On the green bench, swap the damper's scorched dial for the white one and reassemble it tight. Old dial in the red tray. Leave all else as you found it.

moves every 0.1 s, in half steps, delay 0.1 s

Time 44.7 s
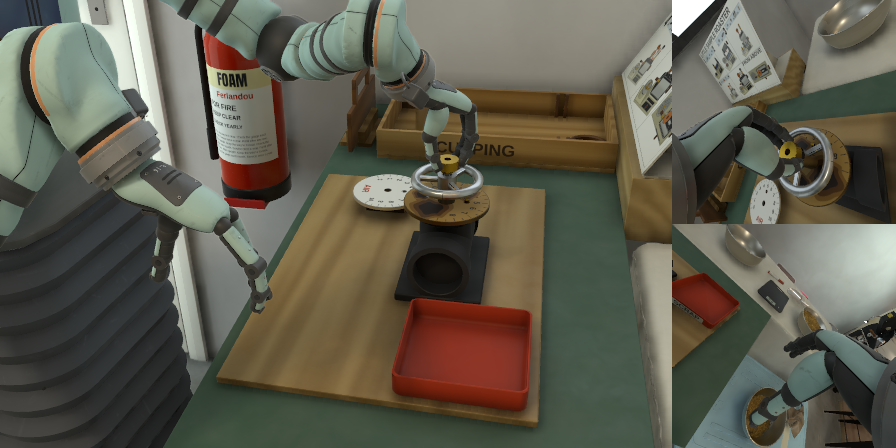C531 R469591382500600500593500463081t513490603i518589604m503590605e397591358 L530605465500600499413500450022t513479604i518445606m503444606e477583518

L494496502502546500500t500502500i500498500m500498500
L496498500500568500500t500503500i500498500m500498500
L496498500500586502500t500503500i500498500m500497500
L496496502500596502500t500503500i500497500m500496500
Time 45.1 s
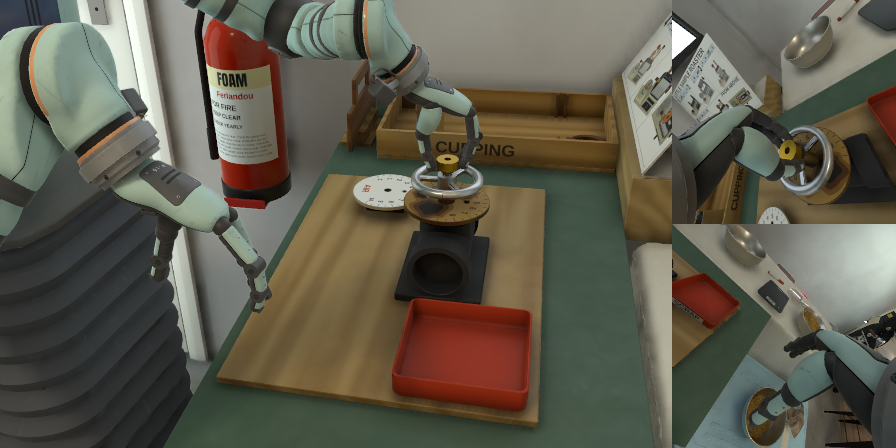C531 R469590382500600500593500463081t513490603i518589604m503590605e397591358 L529605465500600500401500490027t514481604i518442606m503442606e479579529

L498496500498598500500i500497499
L498496500498598500500t500501500
L498496502500598500500m500499499
L498496502498598500500t499500500
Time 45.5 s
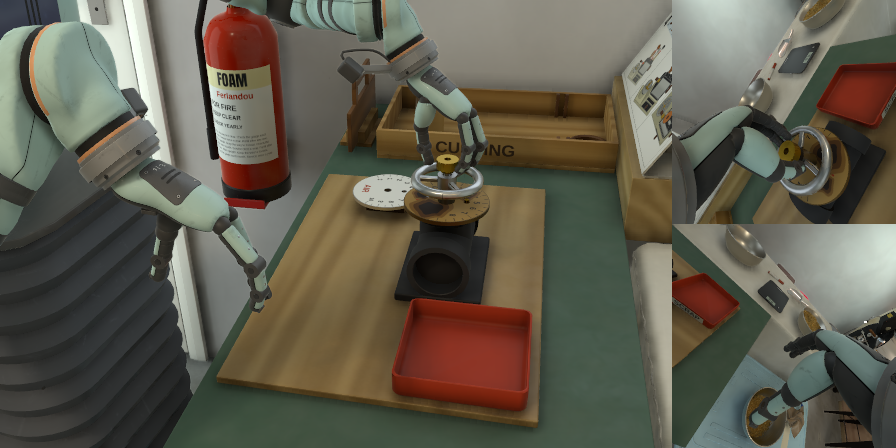C531 R469590382500600500593500463081t513490603i518589604m503590605e397591358 L529605465500600501420499561032t513483604i518439605m503438606e478571544

L498496502498598502500
L500496502500596502500e516492477
L500496500498596500500
L498494500498598500500
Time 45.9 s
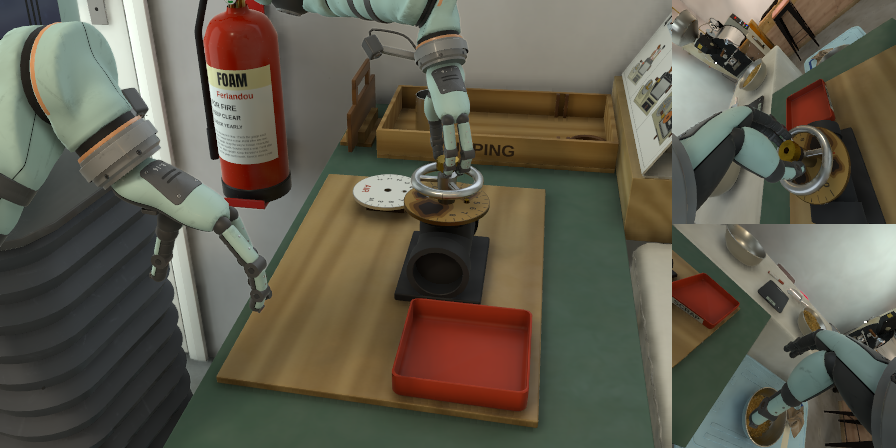C531 R469590382500600500593500463081t513490603i518589604m503590605e398591358 L529605466500600500492500600033t513483604i518438605m503438605e481567543

L498496500500598500500m501501500
L496496500500598500500
L496496500500596500500
L498496500502586500500
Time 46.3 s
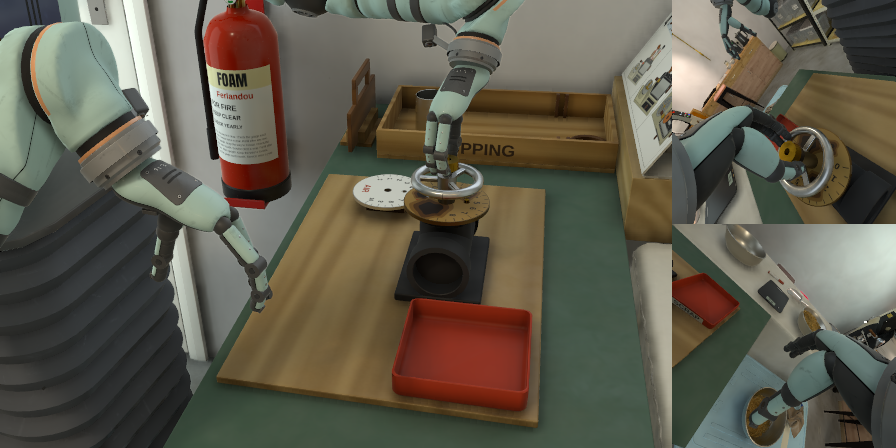C531 R469590382500600500593500463081t513490603i518589604m503590605e398591358 L529605466500600500555501584032t513483604i518438605m504439605e487564532

L498496500502568498500
L498494500502540498500
hold
hold
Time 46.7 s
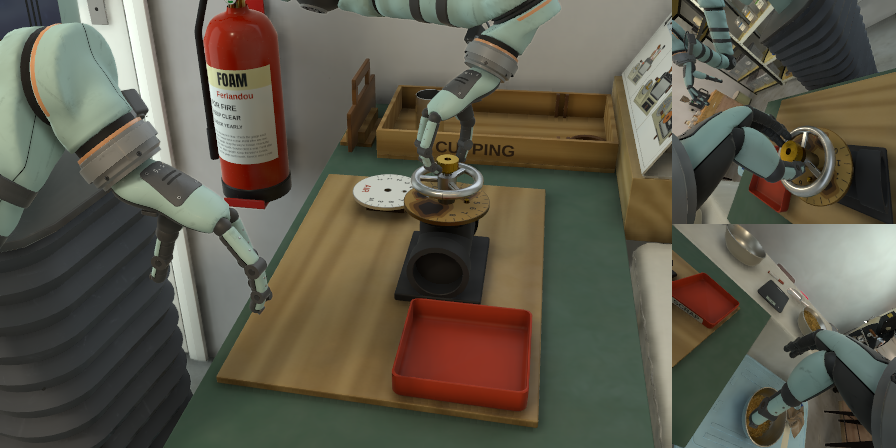C531 R469591382500600500593500463081t513490603i518589604m503590605e397591358 L529605466500600500584500554032t513483604i518438605m504439605e491559517

L496498502
Lt500497500i500502500m500502500
L496498500500496500500t500495500i500504500m500505500
L496498500500490500500t500495500i500504500
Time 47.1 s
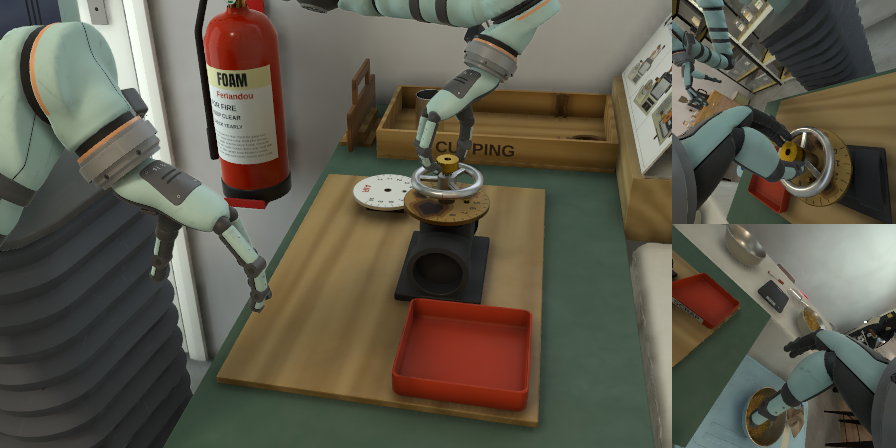C531 R469590382500600500593500463081t513490603i518589604m503590605e397591358 L529605466500600500584500555030t513482604i518439605m504440605e491559517

L498496500500474500500t500501500i500504500m500505500
L498496500500454500500t500501500i500504500m500505500
L496498500500430500500i500504500m500505500
L496498502500410500500i500504500m500499500
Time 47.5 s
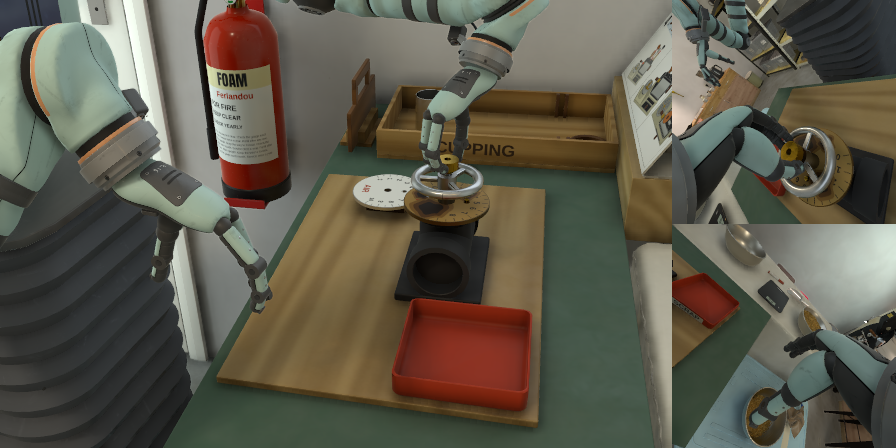C531 R469591382500600500593500463081t513490603i518589604m503590605e397591358 L529605466500600501559499580025t512482605i518445605m504445606e488562527

L498496502498402500500i500504500
L498496502498402500500t501496499i499501499m500502499e465522571
L500498500500402500500t501492499i499503499m500505499
L502498500500400498500t501488498i499506498m500507498
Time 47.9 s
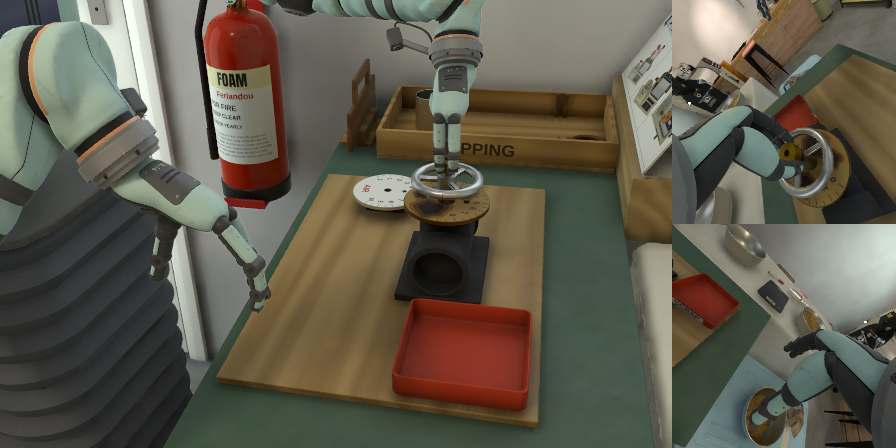C531 R469590382500600500593500463081t513490603i518589604m503590605e397591358 L529605466499600501498499600024t513480604i518445605m504443606e483566540

L500498502498400498500e482504533
L500498502498400498500
L500498502500400500500
L500498502500400500500
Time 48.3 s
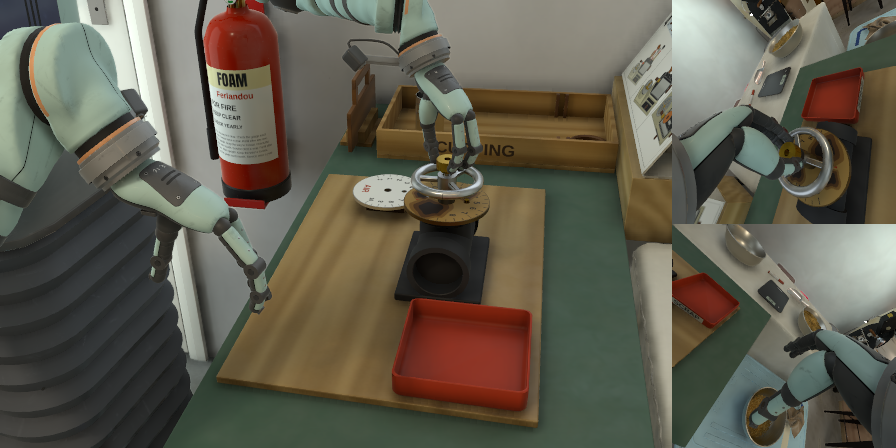C531 R469591382500600500593500463081t513490603i518589604m503590605e398591358 L529605465499600501429499571021t514478604i518445605m504444606e479567547

L500498502500402498500t499492498i499507498m500507498e506530451
L498496504500400498500
L498498504502400500500
L498498504502402500500
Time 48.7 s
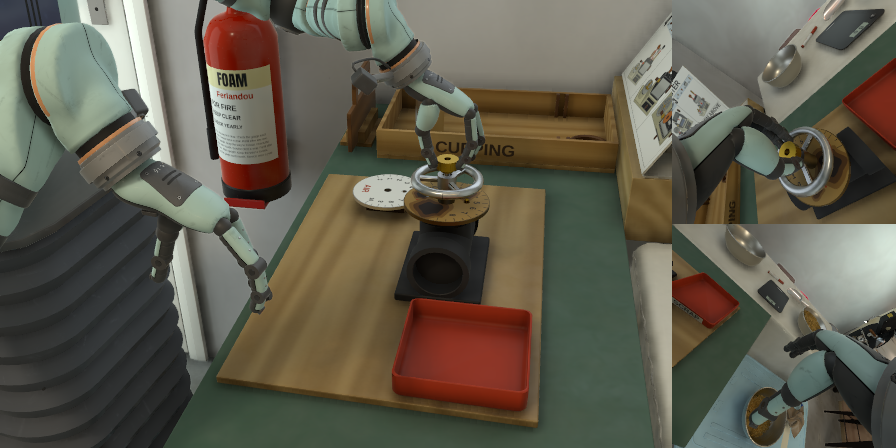C531 R469591382500600500593500463081t513490603i518589604m503590605e398591358 L530605465499600499400499493021t514478604i518445605m503444606e481574534

L496496504502412500500
L496496504504430500500
L496498502504460498500
hold
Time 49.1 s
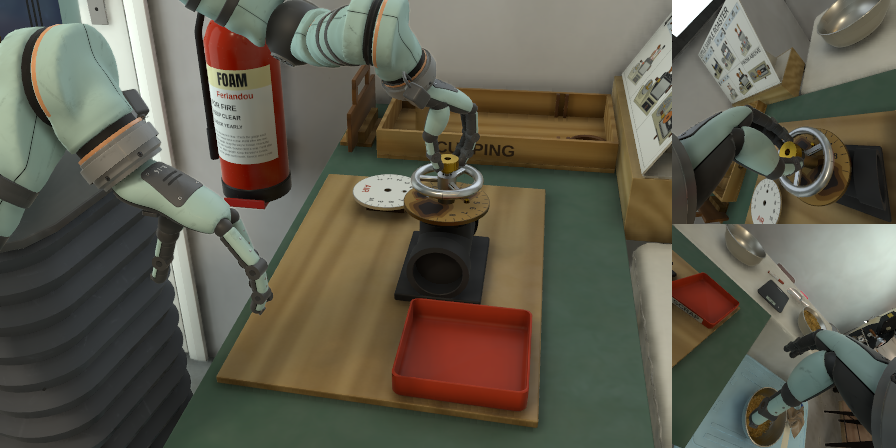C531 R469591382500600500593500463081t513490603i518589604m503590605e398591358 L530605465500600499416500445020t514478604i518445605m503444606e480579519

L494496502
hold
L496496502500500500500t497492498
hold
L496496502
